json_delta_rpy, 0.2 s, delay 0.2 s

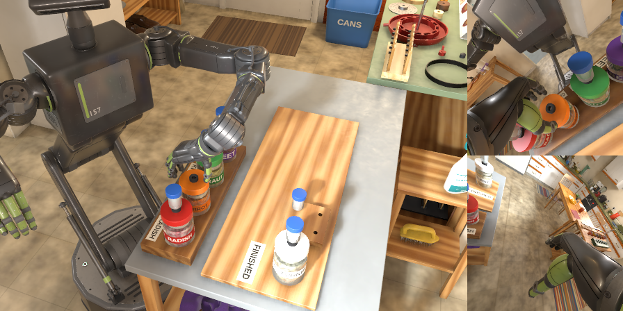R 359 -352 281, 0 0 -100, 100 0 0, 96, tips 15 -12 123, 21 106 124, 4 106 125, -13 107 122, -28 104 102. L 408 51 158, -2 -1 -100, 92 38 -2, 68, tips 14 -8 124, 20 -86 126, 6 -97 128, -12 -86 122, -27 -88 110. Base. Camera 1112 -414 991, -56 48 -68, 65 76 0

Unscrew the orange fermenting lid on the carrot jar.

{"right": {"position": {"x": -0.3, "y": -0.1, "z": 0.2}}, "left": {"position": {"x": -0.5, "y": 0.1, "z": 6.5}, "grip": 0.65}}
